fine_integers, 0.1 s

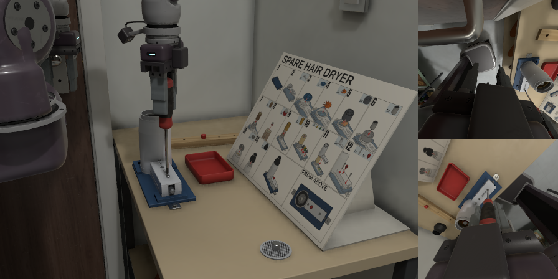R 369 -12 199, -1 -1 -100, -81 -59 1, 30. L 251 267 202, -1 0 -100, 86 -51 0, 43. Base. Camera -19 -718 429, 54 77 -35, 82 -57 0
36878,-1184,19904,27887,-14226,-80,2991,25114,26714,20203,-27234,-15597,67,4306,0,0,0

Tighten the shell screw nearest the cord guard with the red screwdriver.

36741,-1232,19865,30526,-6841,-42,0,25091,26716,20201,-27235,-15597,60,4306,2,-14,6
